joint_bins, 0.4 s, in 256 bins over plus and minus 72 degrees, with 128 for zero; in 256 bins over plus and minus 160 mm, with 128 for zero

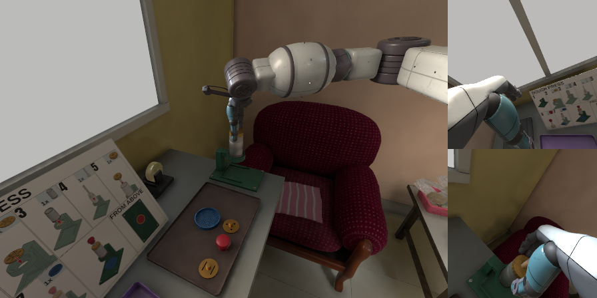R joints 119 92 -101 109 53 -97 107, 531 -711 218, 0 0 -100, -2 -100 0, 64, tips 21 15 153, 34 99 155, 9 100 154. L joints 118 20 -65 94 59 -103 64, 762 -53 503, 0 0 -100, -100 0 0, 119, tips 22 14 152, 30 -130 154, 6 -130 154. Torso joints 475. Camera 473 1 584, 12 -84 -53, -99 -14 -1

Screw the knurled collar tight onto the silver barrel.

140 145 119 132 132 174 55 139 128 129 128 128 128 128 128 127 128 128 128 128 128 128 128 128 255 128 128 128 128 128 128 128 128 128 128
